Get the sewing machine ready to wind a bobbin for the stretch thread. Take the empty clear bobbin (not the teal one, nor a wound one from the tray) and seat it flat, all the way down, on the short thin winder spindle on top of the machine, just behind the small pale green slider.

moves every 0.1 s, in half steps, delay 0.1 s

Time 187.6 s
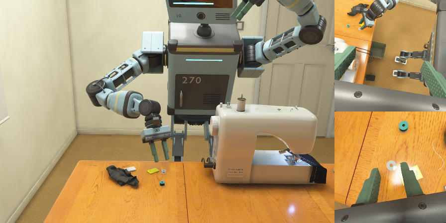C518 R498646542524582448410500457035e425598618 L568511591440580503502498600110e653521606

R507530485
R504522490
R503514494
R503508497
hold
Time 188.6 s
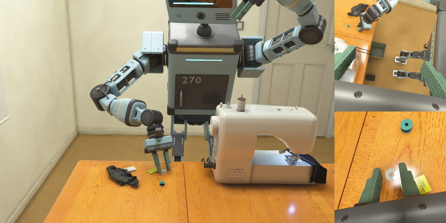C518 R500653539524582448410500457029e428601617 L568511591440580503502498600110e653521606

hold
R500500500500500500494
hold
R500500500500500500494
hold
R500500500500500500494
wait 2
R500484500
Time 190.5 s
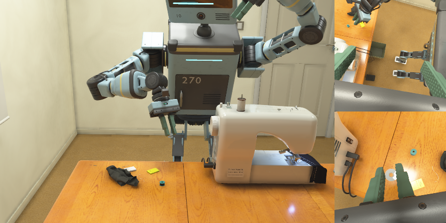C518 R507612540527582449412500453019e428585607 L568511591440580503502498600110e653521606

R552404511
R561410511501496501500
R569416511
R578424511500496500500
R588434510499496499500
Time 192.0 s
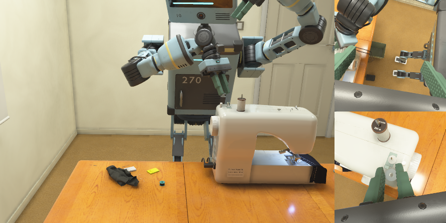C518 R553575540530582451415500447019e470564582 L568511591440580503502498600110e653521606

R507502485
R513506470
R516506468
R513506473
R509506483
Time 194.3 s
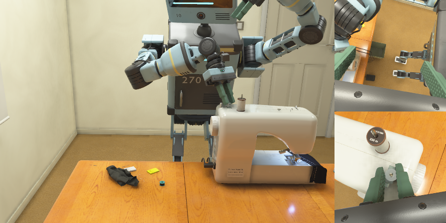C518 R557581532531582451415500447019e474566582 L568511591440580503502498600110e653521606

hold
R500496500
R499486501
R497472503500500500508
R494458508
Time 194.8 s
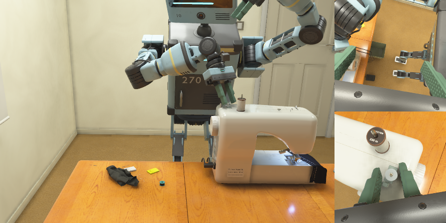C518 R557580532530582451415500447030e474566582 L568511591440580503502498600110e653521606

R491446517500500500508
R483440528
R475438538500500500504
R473442543
R473450543
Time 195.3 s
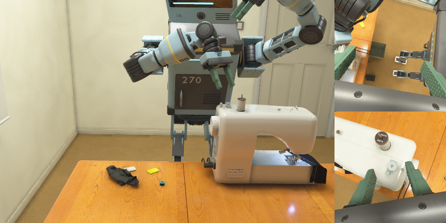C518 R553566538530582451415500447050e472558582 L568511591440580503502498600110e653521606

R477462536
R483472528
R490486515
R497496506
hold
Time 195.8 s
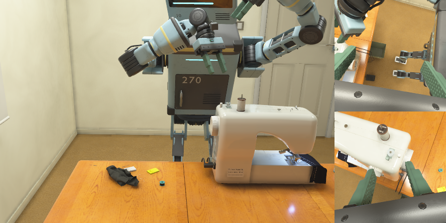C518 R548556547530582451415500447050e468553583 L568511591440580503502498600110e653521606

hold
hold
R500500500
hold
hold
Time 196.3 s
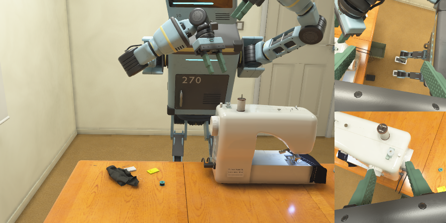C518 R548556547530582451415500447050e468553583 L568511591440580503502498600110e653521606

hold
hold
hold
hold
hold
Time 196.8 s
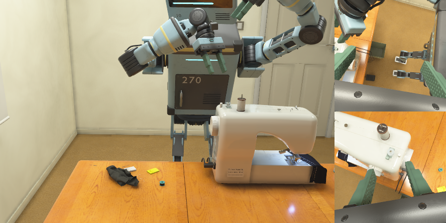C518 R548556547530582451415500447050e468553583 L568511591440580503502498600110e653521606

done
